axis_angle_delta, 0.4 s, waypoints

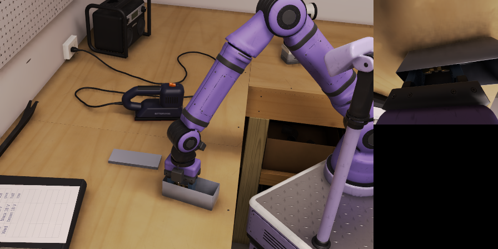R 470 442 29, 0 -1 -100, -85 -53 1, 51. Camera -393 1103 986, 66 -51 -56, -59 -81 5

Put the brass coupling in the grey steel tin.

position: 0.1 0.0 -0.5; rotation: 0.69 -0.46 -0.56 0.1; gripper: 6.6
